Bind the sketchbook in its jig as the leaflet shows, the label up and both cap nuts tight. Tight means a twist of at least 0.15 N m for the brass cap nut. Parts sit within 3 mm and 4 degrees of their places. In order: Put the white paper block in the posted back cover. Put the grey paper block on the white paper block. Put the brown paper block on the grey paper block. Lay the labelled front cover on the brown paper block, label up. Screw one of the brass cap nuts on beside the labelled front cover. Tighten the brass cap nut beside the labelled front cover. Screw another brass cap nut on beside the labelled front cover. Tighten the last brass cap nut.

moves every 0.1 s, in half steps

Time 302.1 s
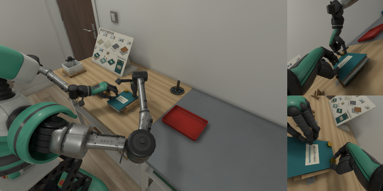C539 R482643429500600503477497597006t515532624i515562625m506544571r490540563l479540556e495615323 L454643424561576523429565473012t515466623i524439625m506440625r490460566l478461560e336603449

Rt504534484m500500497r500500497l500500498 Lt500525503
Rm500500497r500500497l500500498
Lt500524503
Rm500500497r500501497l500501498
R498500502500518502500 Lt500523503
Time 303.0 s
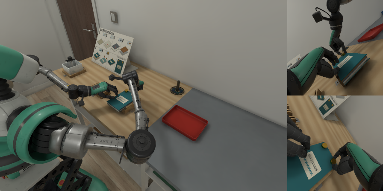C539 R481643429500600502523498597005t508533623i516562625m506544563r490541557l478541552e495615323 L454643423561576523429565473011t515465624i524439625m506440625r490460566l478461560e335603449

R499500506500586500500t514534484i506467484m500501500r500501499l500501499 Lt500522503
R499500506500586498500
R497500506500588498500t517534484r500501499
R497500506500588500500e484514587 Lt500523503
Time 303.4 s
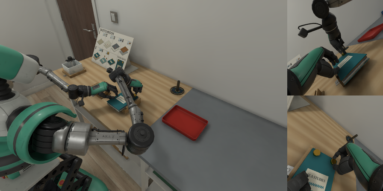C539 R482643429501600502571498571005t506533623i517561625m506545563r490542556l478542551e493620336 L454643423561576523429565473011t515465624i524439625m506440625r490460566l478461560e335603449

R499500506498586500500t519535484r500501500
R502500504498568498500e484498569
R500500504498536498500
Rt520535483i505468484
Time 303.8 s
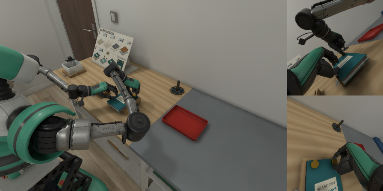C539 R481643430502600501597497524005t506533623i517561625m506545563r490543556l478542551e490620348 L454643423561576523429565473011t515465624i524439625m506440625r490460566l478461560e336603449

Lt500524503
Rt522535483
R502500502500494502500t512519494i502483493
R502498500500482502500t499500500i501500500
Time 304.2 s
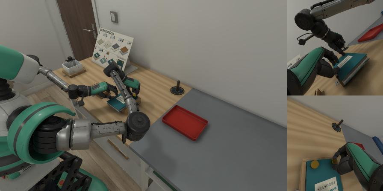C539 R481643430502600500597498526006t507533623i517562625m506545563r490543556l478542551e491620348 L454643423561576523429565473011t515465624i524439625m506440625r490460566l478461560e335603449

R502498498500472504500t499499500i500501500
R504498498500470504500t499499500i500501500
R504500498498476502500t500499500i500501500 Lt500525502
Rt500498499
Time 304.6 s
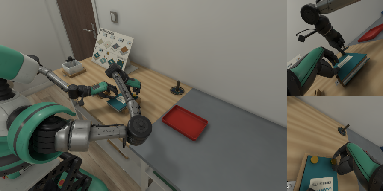C539 R481643429500600500590500544010t506530624i517565626m506545563r490543556l478542551e492619343 L454643424561576523429565473011t515465624i524439625m506440625r490460566l478461560e335603449

R502502500500498502500t504493500i499506500m500499504r500499502l500499503
Rt506494501m500500506r500498506
Rt506496501i498503500m500500506r500499505l501498506
Rt505500501i499499500m500500506l500499503
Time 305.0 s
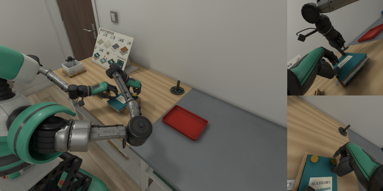C539 R482643429500600500589500545018t512524624i516570626m506545569r490541561l478540555e492619342 L454643424561576523429565473012t515466623i524439625m506440625r490460566l478461560e336603449

Rm500500502r500500502l500500503
Rm500500502r500500502l500500502
Rm500500502r500500502
Rr500500502 Lt499524503
R504500500l501500501 Lt499523503
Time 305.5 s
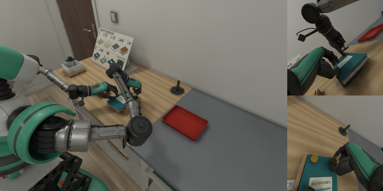C539 R482643429500600500589500545016t514525625i516569626m506544573r490541564l478540558e492619342 L454643424561576523429565473011t515466623i524439625m506440625r490460566l478461560e336603449

R504500500500480500500m500499501 Lt499523504
R504502500500444500500r500499501 Lt500522504
R502502500500418500500l500499501e513480427
R504500500500410500500r500499501
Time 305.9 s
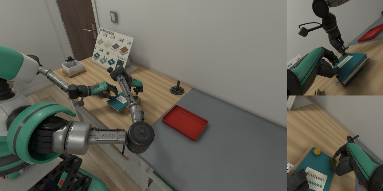C539 R482643429500600499562501578016t515525625i516568626m506543574r490540566l479539559e494617333 L454643424561576523429565473011t515465624i524439625m506440625r490460566l478461560e335603449

R504500500500410502500
R502502502500410502500
R502500502502410502500
R504500500502408502500 Lt499523502
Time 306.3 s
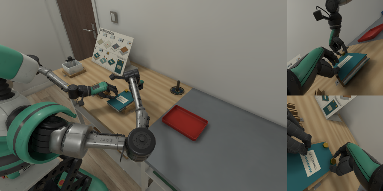C539 R482643429500600499501501600016t515525625i516568626m506543574r490540566l479539560e495614324 L454643424561576523429565473011t515465624i524439625m506440625r490460566l478461560e335603449

R504502500504428502500
R504502502506464503500
R502504502 Lt499524503
R502504500502500502500
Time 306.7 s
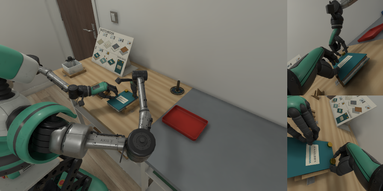C539 R482643429499600502476498597016t515525625i516568626m506543574r490540566l479539560e495615324 L454643424561576523429565473011t515465623i524439625m506440625r490460566l478461560e335603449

hold
R502500502
hold
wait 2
Rt501506500i500494500
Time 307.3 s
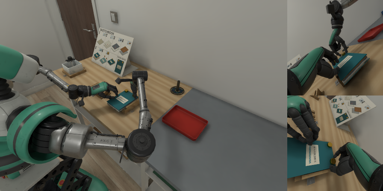C539 R482643429499600502477498597016t515525625i516568626m506543574r490540566l479539560e495615323 L454643424561576523429565473011t515465623i524439625m506440625r490460566l478461560e335603449

hold
Rt500506500i500494500 Lt499523503
Rt500501499i500497499
Rt501514496i502485495m500500499r500500499l500500499
Rt503527489i505473488m500500497r500500497l501500497
Rt504535484i507465482 Lt500522503
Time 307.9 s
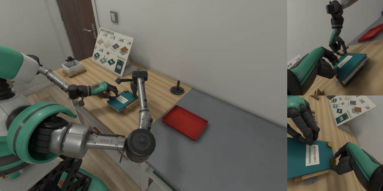C539 R482643429499600502477498597007t515531624i515562625m506543573r490540565l479539559e495615323 L454643424561576523429565473011t515465623i524439625m506440625r490460566l478461560e335603449

Ri507466483m500500497r500500497l501501497
Rm500500497r500500497
Rm500500497r500500497l500500498 Lt500521504
Rm500500497r500500497l500500498
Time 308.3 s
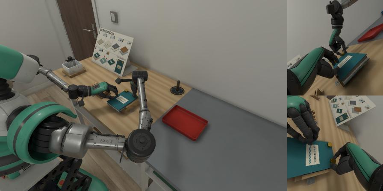C539 R482643429499600502477498597006t516532624i515562625m506544569r490540561l479540555e495615323 L454643424561576523429565473011t515465623i524439625m506440625r490460566l478461560e335603449

hold
Rm500500497r500501497l500501498
R500502502500516500500 Lt500522503
R498502502500546498500m500500497l500501498
R498502502500568498500m500501498r499501499 Lt500523502
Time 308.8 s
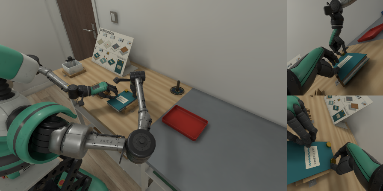C539 R482643429500600502492498600006t513532624i515562625m507544565r490541557l479541552e495614322 L454643423561576523429565473010t515465624i524439625m506440625r490460566l478461560e335603449

R496502504502576500500
R497500506502576500500e501502524
R499500506500576500500t513533485m500501499r500501499l500501499 Lt499523503
R502500504500560500500
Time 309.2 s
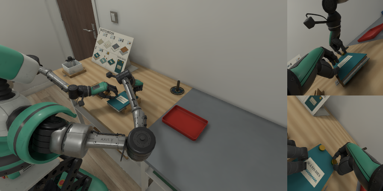C539 R481643429501600503545497589005t503533622i517560625m507545563r490542557l478541551e495615326 L454643424561576523429565473011t515465623i524439625m506440625r490460566l478461560e335603449

R502500502500530500500t520533485i505469484r500502499 Lt499524503
hold
Rt524534485i505471485
hold
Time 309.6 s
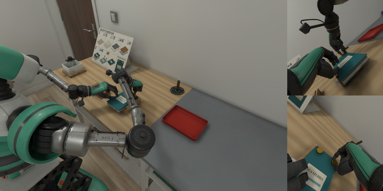C539 R481643430501600503556497583004t502532622i517558625m507546563r490543556l478542551e495616329 L454643423561576523429565473011t515465623i524439625m506440625r490460566l478461560e335603449

R502500502498502500500t525535484
R502500500498500500500t517527491i503478490
R504500500498488500500t507510498i501492497
R504498500498476502500t499500500i499500500
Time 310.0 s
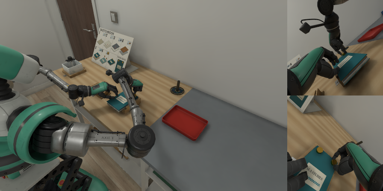C539 R481643430501600502553498585005t503532623i518559625m507546563r490543556l478542551e495616328 L454643424561576523429565473011t515465623i524439625m506440625r490460566l478461560e336603449

R506498499496470502500t499499500i499501500 Lt500523503
R508498499496472502500t499499500i499501500
R506500499498482502500t500498499i500501499
Rt502494500i499505500m500499502r500499501l500499501
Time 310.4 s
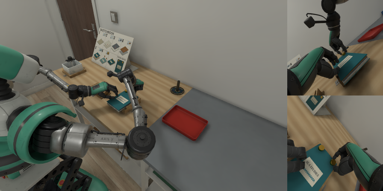C539 R482643429500600500536500593009t502529623i517562625m507546563r490543556l478542551e495615326 L454643424561576523429565473011t515465623i524439625m506440625r490460566l478461560e335603449

Rt507494501i499508500m500499505r500499502
Rt510497501i499508500m500500506r500498506l501498505 Lt500522503
Rt509500501i499503500m500500506r500499504l501499504
Ri499500500m500500505r500499507l501499506
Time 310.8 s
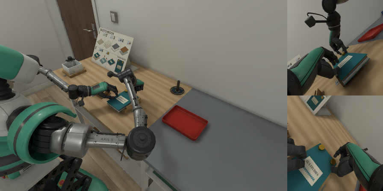C539 R482643429500600500536500593018t511524624i516570625m507545569r490541561l478540555e495615325 L454643424561576523429565473011t515465623i524439625m506440625r490460566l478461560e335603449

Rt503500501m500499505r500499505
Rr500499503l501499503 Lt500521503
Rt501496500i500503500r500500501l500500501 L502518502t500521504
R502494500t501495500i500505500r500500501l500500501 L502510502
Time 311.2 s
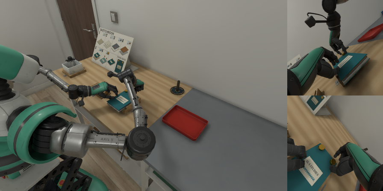C539 R482643429500600500536500593018t514523624i515570625m507544574r490540565l479539559e495615325 L454643424561576523429565473011t515465623i524439625m506440625r490460566l478461560e335603449

R502484500 L502496500
R504470498 L502478500
R509458495 L500462498t499518501e498470500
R516458484 L498460500t499510500e496468500
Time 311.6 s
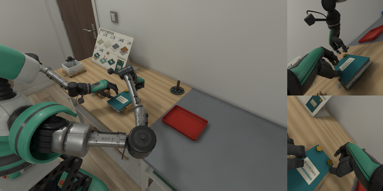C539 R483637429500600500536500593024t515520624i515574625m507544574r490540566l479539560e495613326 L455639424560577523428564473028t515483627i524439625m506440625r490460566l478461560e335600449

R525466475 L498468498t500491499e496476500
R523480477 L500484498t500484498
R516490486 Lt500485498
R507496495
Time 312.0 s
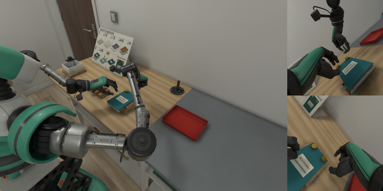C539 R487632424500600500536500593024t515520624i515575625m507544574r490540566l479539560e495611322 L454634423560576523428564473016t515471625i524439625m506440625r490460566l478461560e335597449

hold
hold
hold
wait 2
R498500498
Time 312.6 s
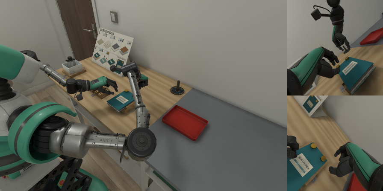C539 R488632424500600500536500593024t515520624i515575625m507544574r490540566l479539560e495611322 L454634424560576523428564473013t515468625i524439625m506440625r490460566l478461560e335597449

R498498498
hold
L500502500
hold
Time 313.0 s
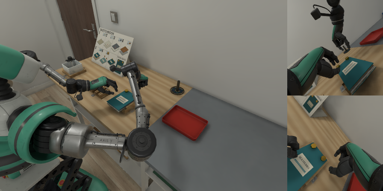C539 R487631424500600500536500593024t515520624i515575625m507544574r490540566l479539560e495610321 L454634424560576523428564473013t515468625i524439625m506440625r490460566l478461560e335597449

hold
R503496492502502498500t500494500i500505500 L493494505t500506500i500494501m501493500
R508490485506504497500t500490500i500510500 L486488514498498504500t500511500i500489501m501488500
R517482472511508495500 L477478527497496506500t500516500i499484500m500484500
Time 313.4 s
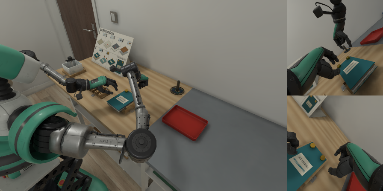C539 R488631423501600501537499593029t515516624i515578625m507544574r490540566l479539560e495609319 L454634425560577523428564473020t515471625i524435625m506435625r490460566l478461560e333596449

R527476457513510491500 L467470538497496508500t500517500i499483500m500483500
R535468446519514490500 L456462551495494511500t500513500i500488500e442448495
R539462438521516488500 L449454560494492513500
R542460434524516487500 L444450564494492513500
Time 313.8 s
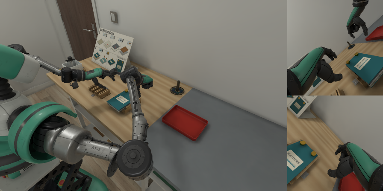C539 R496624412509599515545483587039t515510624i515584625m507544574r490540566l479539560e491600301 L444626436552582523425557467059t515490625i524416626m506416625r490460566l478461560e322587448

R540462434524516487500 L446454562494492515500
R537466442520514488500e445452417 L453458555494492513500e446454478
R532472453517512492500 L462464546495494511500e460462481
R522482468513508493500 L474476533497496508500e473478487
